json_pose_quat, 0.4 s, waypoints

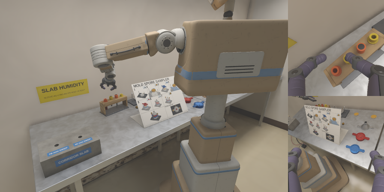R 302 -295 435, 27 76 -58, 80 -52 -30, 126, tips 0 -74 146, 0 74 147. L 455 599 199, 70 18 -69, 1 -97 -25, 35, tips 0 26 146, 0 -26 146. Base. Camera -716 461 584, 92 -11 -37, -12 -99 -1
{"right": {"position": [0.302, -0.295, 0.435], "rotation": [0.328, -0.812, -0.365, -0.317], "gripper": 0.126, "thumb": [0.000, -0.074, 0.146], "index": [0.000, 0.074, 0.147]}, "left": {"position": [0.455, 0.599, 0.199], "rotation": [0.117, -0.919, 0.042, -0.375], "gripper": 0.035, "thumb": [0.000, 0.026, 0.146], "index": [0.000, -0.026, 0.146]}, "base": [0.000, 0.000, 0.000]}

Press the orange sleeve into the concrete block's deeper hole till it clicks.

{"right": {"rotation": [0.328, -0.811, -0.365, -0.317]}, "left": {"position": [0.434, 0.620, 0.164], "rotation": [0.051, -0.935, -0.141, -0.321], "index": [0.000, -0.026, 0.147]}}
